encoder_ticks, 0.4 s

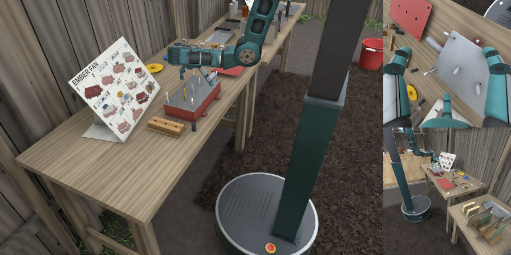R joints -14 7 85 -71 -104 -86, 404 -99 943, -1 -52 -86, 1 86 -52, 148, tips 0 -85 152, 73 42 153, -73 42 153. Torso joints 835. Base. Camera -106 886 1543, 39 -66 -64, -89 -46 -6
1889,2122,3010,1243,864,1066,148,0,-85,152,73,42,153,-73,42,153,835,0,0,2048

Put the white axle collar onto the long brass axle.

1907,2111,3125,1235,839,966,120,0,-69,152,57,33,153,-57,33,152,835,0,0,2048
